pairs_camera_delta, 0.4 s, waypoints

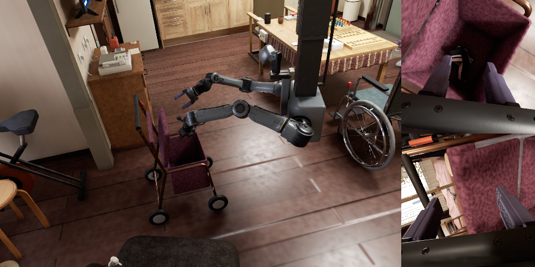R -142 -212 2015, -83 54 17, 52 62 58, 84. L -104 23 1960, -18 46 87, 84 -39 38, 50. Base. Camera 1784, -11 -80 -59

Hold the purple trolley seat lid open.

done
